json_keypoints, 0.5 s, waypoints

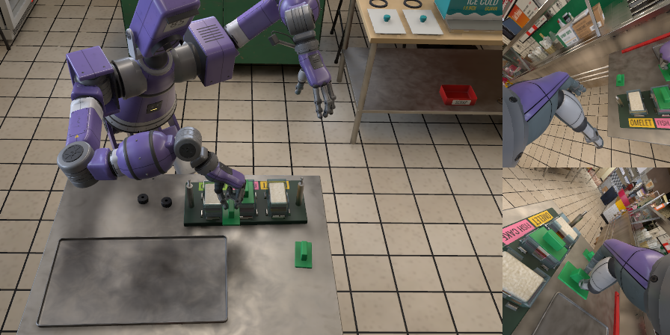R 586 2 949, 24 -11 -96, 43 90 0, 3, tips 15 34 124, 16 60 125, 7 45 63, -10 43 56. L 500 294 1133, 0 0 -100, -100 0 0, 96, tips 15 12 123, 21 -106 124, 4 -106 125, -13 -107 122. Base. Camera 1419 -445 2019, -61 37 -70, 50 87 3
{"right": {"points": [557.0, 15.3, 1064.3, 580.6, -8.7, 948.5, 590.6, 12.2, 948.6], "thumb": [14.9, 34.4, 124.0], "index": [15.5, 60.4, 125.3], "middle": [6.6, 44.8, 63.2], "ring": [-10.2, 42.8, 55.8]}, "left": {"points": [500.3, 294.5, 1252.5, 442.3, 294.4, 1132.5, 558.3, 294.4, 1132.5], "thumb": [15.0, 12.0, 123.1], "index": [21.1, -105.7, 124.2], "middle": [4.0, -106.2, 125.3], "ring": [-12.6, -106.9, 121.5]}, "base": [0.0, 0.0, 0.000]}

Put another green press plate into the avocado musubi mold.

{"right": {"points": [454.4, 14.2, 1073.8, 477.2, -8.4, 957.7, 486.1, 9.5, 957.7], "thumb": [16.5, 45.0, 121.2], "index": [17.2, 49.4, 122.0], "middle": [6.5, 45.0, 63.1], "ring": [-10.1, 43.0, 55.6]}, "left": {"points": [500.3, 294.5, 1252.5, 442.3, 294.5, 1132.5, 558.3, 294.6, 1132.6]}, "base": [0.1, 0.1, 0.000]}
